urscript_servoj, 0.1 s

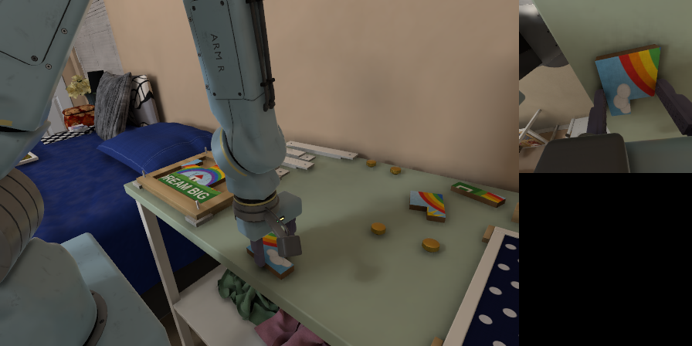R joints 26 32 8 143 -37 8 -70, 356 -101 20, 0 0 -100, 100 -9 0, 58. Torso joints 472. Base. Camera 119 -381 341, 60 67 -42, 71 -70 -10
servoj([0.4543, 0.5498, 0.1471, 2.4966, -0.6544, 0.1443, -1.2285])
rq_move(49)
set_torso([0.472])
set_base([0.000, 0.000, 0.0000])

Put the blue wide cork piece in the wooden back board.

servoj([0.4720, 0.5366, 0.1675, 2.4973, -0.6535, 0.1629, -1.2387])
rq_move(76)
